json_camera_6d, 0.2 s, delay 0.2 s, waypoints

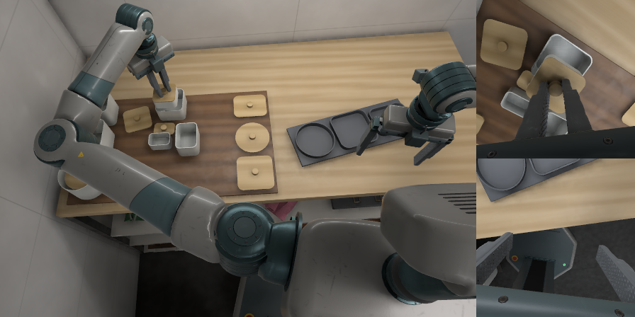R 377 -10 765, 4 43 90, 97 18 -13, 128. L -239 -218 975, 5 44 90, 74 -62 27, 20. Base. Camera 922, -4 -43 -90
{"right": {"position": [0.377, -0.010, 0.765], "rotation": [0.221, -0.882, 0.417, 0.975, 0.183, -0.129], "gripper": 0.128}, "left": {"position": [-0.239, -0.218, 0.975], "rotation": [-0.675, -0.648, 0.354, 0.737, -0.621, 0.269], "gripper": 0.020}, "base": [0.000, 0.000, 0.000]}

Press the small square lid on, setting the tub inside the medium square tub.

{"right": {"position": [0.377, -0.010, 0.764], "rotation": [0.221, -0.882, 0.417, 0.975, 0.183, -0.128], "gripper": 0.128}, "left": {"position": [-0.237, -0.232, 0.993], "rotation": [-0.673, -0.655, 0.343, 0.739, -0.618, 0.268], "gripper": 0.000}, "base": [0.000, 0.000, 0.000]}
